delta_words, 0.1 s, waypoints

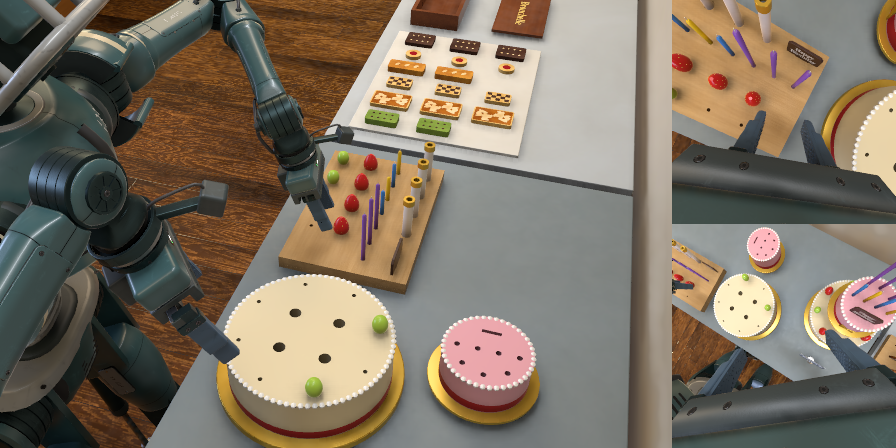R -133 572 523, 38 91 18, 43 0 -90, 110. L -16 850 1005, 34 94 -2, -5 -1 -100, 50. Base. Camera 1822, 0 66 75, 100 0 0

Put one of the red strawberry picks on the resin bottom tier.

R right 0 tipaway 0 L right 4 down 12 away 47 tipaway 1 ccw 3 B500500500
